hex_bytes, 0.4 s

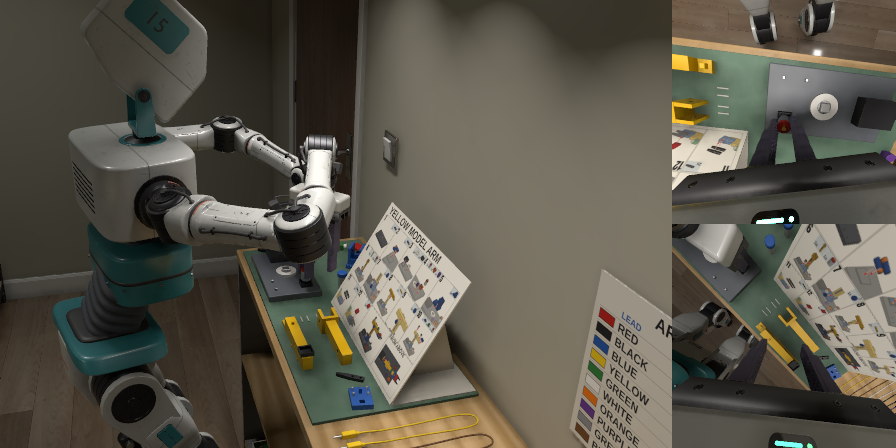R -21 699 1381, 0 100 0, 84 1 -54, 62. L -55 837 1594, 0 100 0, -53 0 85, 23. Base. Camera 1706, 1 40 91, 100 -3 0

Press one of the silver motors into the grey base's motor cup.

8008008008008008008368027FD874800800800E74800800800
